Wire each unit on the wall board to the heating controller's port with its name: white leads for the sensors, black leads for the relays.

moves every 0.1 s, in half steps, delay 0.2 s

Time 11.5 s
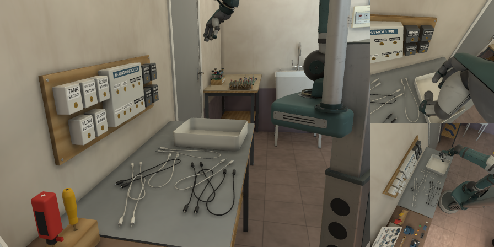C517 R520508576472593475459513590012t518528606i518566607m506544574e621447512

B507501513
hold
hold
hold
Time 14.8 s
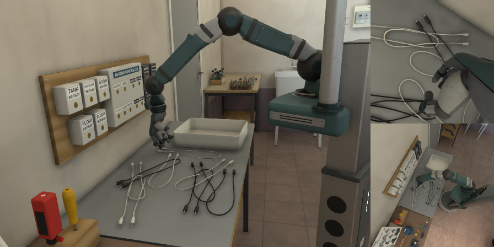C517 R475603519556575464442566547012t518528606i518566607m506544574e537493523

hold
R500498500
hold
hold
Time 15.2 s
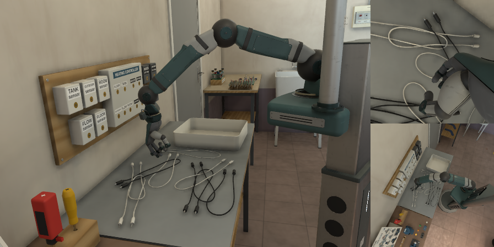C517 R473609516559573465443568545012t518528606i518566607m506544574e533500522

hold
R508500500498484504500
R517502501495468507500
R526504498495454510500
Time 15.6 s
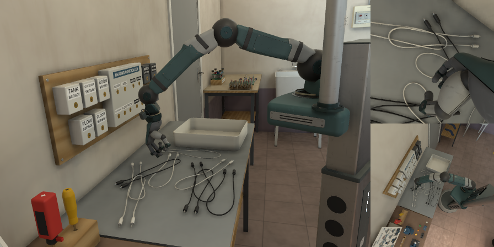C517 R473609516559573466442568544012t518528606i518566607m506544574e534500522

R531504499495444513500
R536504497497436514500
R538504498499434514500
R538504498501432516500
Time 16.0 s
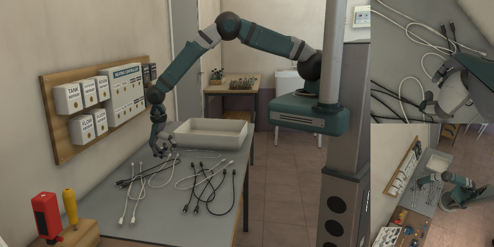C517 R479610517562577487425564517012t518528606i518566607m506544574e536495521

R538504498502432514500
R541504498504432513500
R541504498505434514500
R537504499506440513500
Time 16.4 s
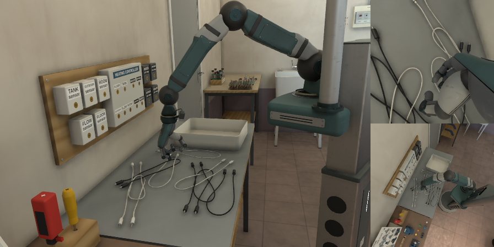C517 R488611518550584521420554472012t518528606i518566607m506544574e542485518

R531504499507446510500
R524504500507460507500
R518502499504472504500
R510502499503486503500
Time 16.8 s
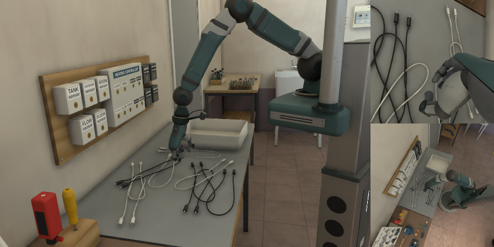C517 R494612518530586541433549445012t518528606i518566607m506544574e545480517

hold
hold
hold
B500500503
B501500513
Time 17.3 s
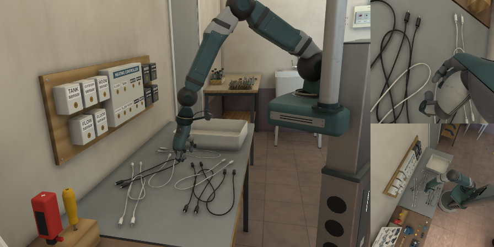C517 R495613518526586543436549441012t518528606i518566607m506544574e546479516

B502500529
B503500544
R500498497 B504500555
B504500563
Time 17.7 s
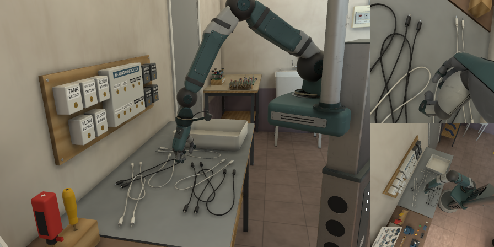C517 R494613511524586545439549438012t518528606i518566607m506544574e545479511

B504500569
R500500500500498500500 B505500572
B505500572
R500500500500500500500 B504500568
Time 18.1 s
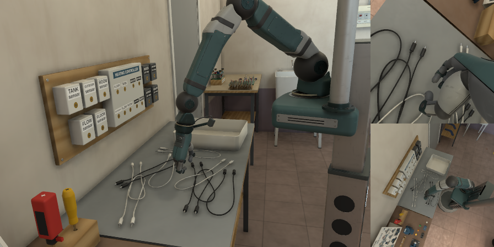C517 R495612487514586549452549427012t518528606i518566607m506544574e545479496

B503500560
B503500550
B503500537
B502500523
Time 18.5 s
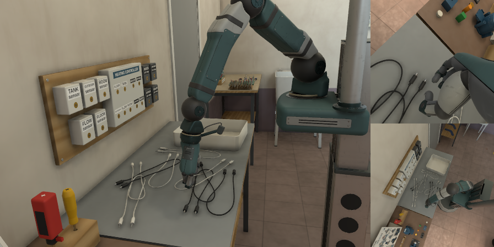C517 R499612466505586550466549420012t518528606i518566607m506544574e546479486

R500500503
R500500503
hold
hold
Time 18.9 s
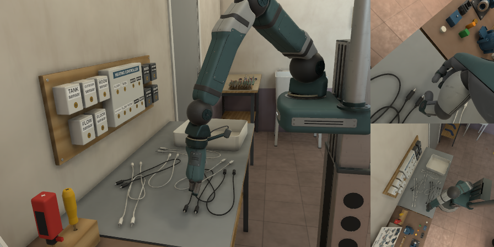C517 R502612457501586551473549417012t518528606i518566607m506544574e547479480

hold
R497500503
R480506513495502507500
R458512525492506515500
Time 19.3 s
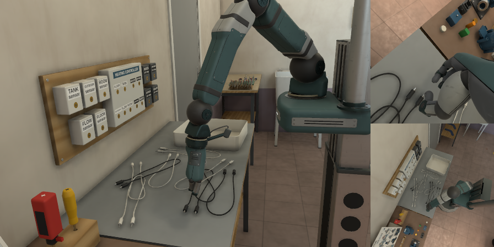C517 R502613457502586551472549417012t518528606i518566607m506544574e547479481

R434518538489508524500
R418522547489508529500
R408526554490508534500
R402528556490508536500
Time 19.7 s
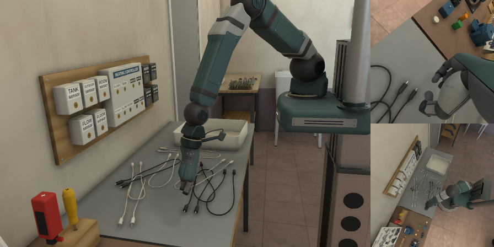C517 R491616463492589546463540416012t518528606i518566607m506544574e542482486

R400530556491508538500
R401530558494508541500
R401530558495506542500
R402530556497506541500
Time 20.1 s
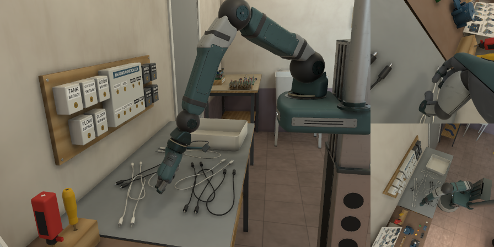C517 R469622474472587541449523417012t518528606i518566607m506544574e533491492

R413528550500506535500
R424524542500504530500
R443516533500502524500
R461512522501502518500
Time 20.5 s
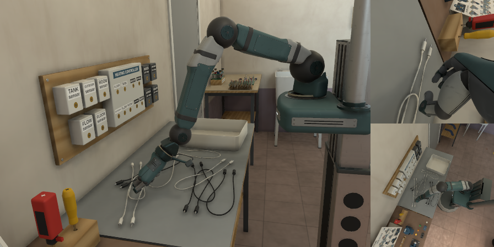C517 R451627484454579540442508419012t518528606i518566607m506544574e527502497

R481506512
hold
R500500500
hold
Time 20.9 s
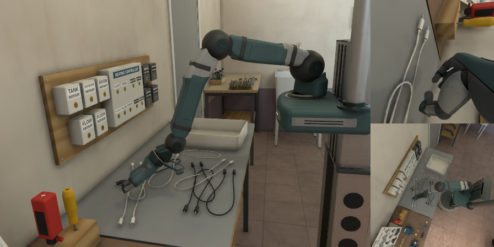C517 R442629489445572542440500420012t518528606i518566607m506544574e524509500

R500504500
R500522500
R499542499500500503500
R499548499
R499542499
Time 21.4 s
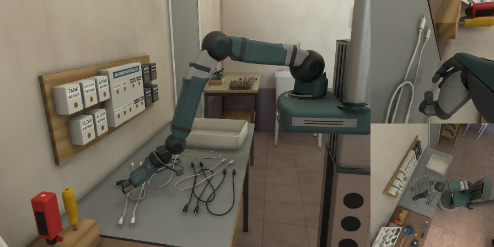C517 R442631489445572542440500420012t518528606i518566607m506544574e523511499

R501534499
R501526499500500500500
R501516499
hold
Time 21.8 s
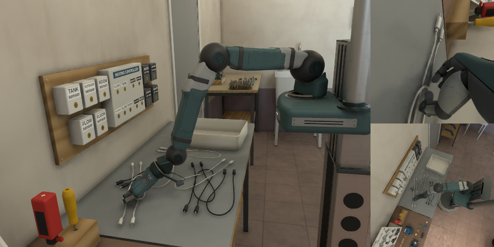C517 R441641489444572541440500420012t518528606i518566607m506544574e521520499

Ri500496501
hold
Ri501495501
Ri501495500
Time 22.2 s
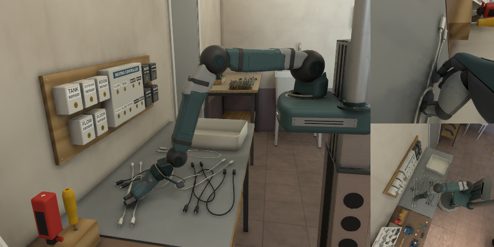C517 R441642489444572541440500420011t517528606i517565608m506544574e521521499

Ri501495500
Ri500494500
Ri500495500
Ri501495500
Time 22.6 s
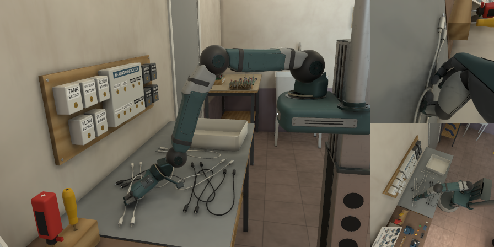C517 R441642489444572541440499420010t517527606i518561608m506544574e521521499

Ri501495500
Ri501495500
Ri500495500
Ri500495499
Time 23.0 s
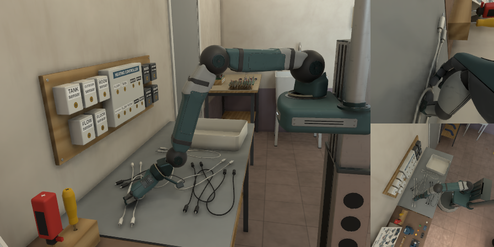C517 R441642489443571541440499420007t517527606i519556608m506543574e521521499

Ri500495499
Ri501495499
hold
Ri500496499
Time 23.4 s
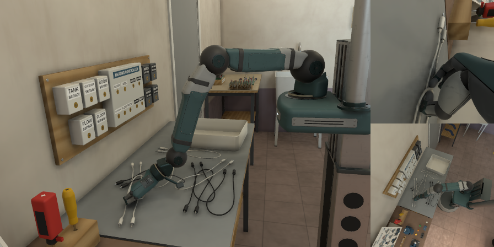C517 R441642489444572541440499420005t517527606i519552607m506543574e521521499

Rt500503499i500499499
Rt501506498i501497498m500500497
Rt501508498i501495497
Rt501507498m500500497
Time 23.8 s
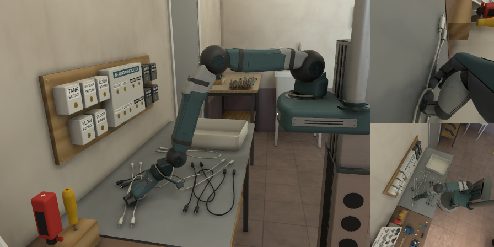C517 R441642489444572541440499420002t517529606i520549606m506543574e521521499

Rt501506499i501494498m500500497
Rt501505498i501493497m500500497
Rt501505498m500500497
Rt501506497m500500497
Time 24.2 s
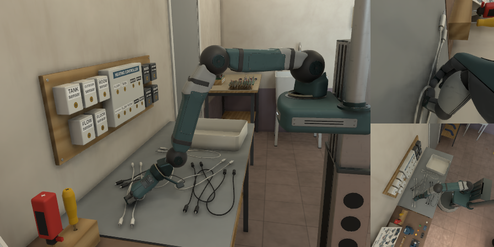C517 R441642489444572541440499420000t517535606i520548606m506544570e521521499

Ri501493496m500500497
Rm500500497
Rm500500497
Rt501506497
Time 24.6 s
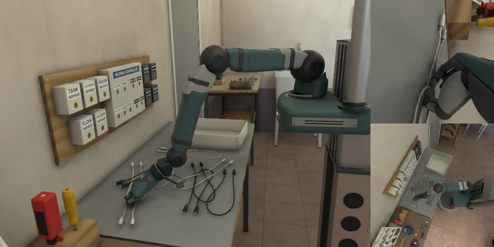C517 R441642489444572541440499420000t517535606i520548606m506544566e521521499

R501500501m500501498
R503476503499502496500
R506442503496504493500
R514410503486512488500i501494496
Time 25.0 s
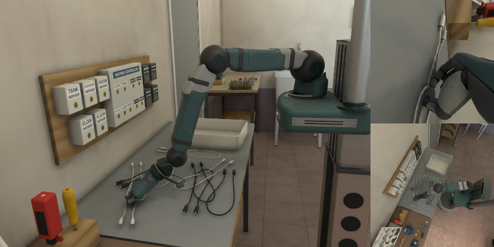C517 R442641489444572541440500420000t517535606i520548607m506544564e521521499

R521392502478520482500t501505497
R523382501477524478500t501504498i501495497
R523380501476526476500t501505497
R523380501474528478500t501506497i501494496
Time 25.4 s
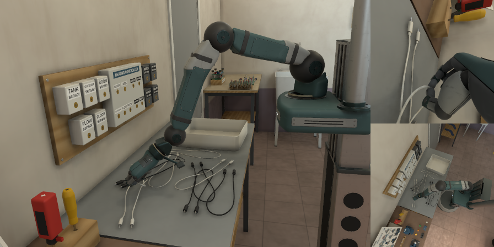C517 R446619489459583537431497428000t517535606i520548607m506545563e528497501

R525382501473532479500t501507497i502493496
R528384501470534479500
R530386503468538480500
R532390503468542483500
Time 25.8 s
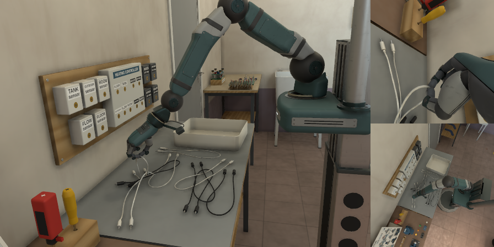C517 R451597488477593527418496444000t517535606i520548607m506545563e537481503

R534392502465544486500t501507496
R534396502464546487500
R534398502465544488500
R530400503472538490500
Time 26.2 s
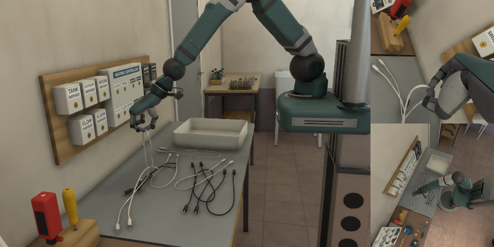C517 R459574488494600507404496473000t517535606i520547607m506545563e552466506

R524402503478530493500
R517404501485522495500
R511406501490514495500
R504406499
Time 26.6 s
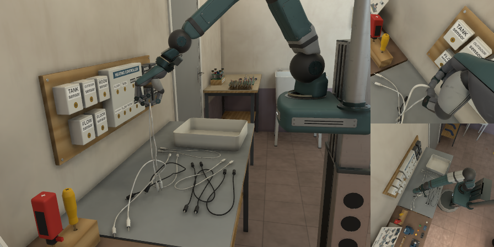C517 R465553487499599488400499499000t517535606i520547607m506545563e567456509

R500414500499502499500
R500432500
R500452500
R500476500
